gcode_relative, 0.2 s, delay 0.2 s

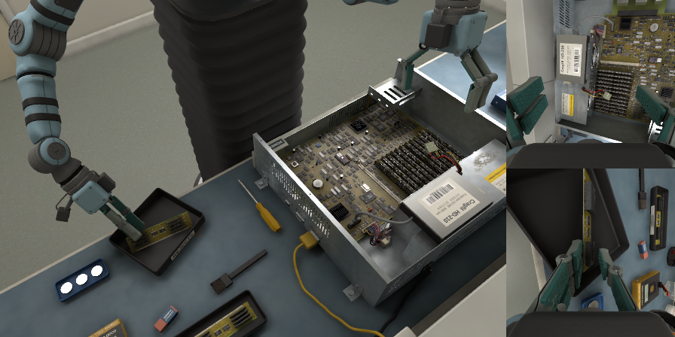R 317 -458 37, 54 28 -79, 84 -9 54, 24. L 559 121 286, 30 -18 -94, -96 -9 -28, 120. Camera 826 -410 767, -54 29 -79, 54 84 -6

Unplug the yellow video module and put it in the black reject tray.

T1 G91 G1 X-6.1 Y-0.8 Z14.4 A-0.6 B1.3 C-0.1 S23.6
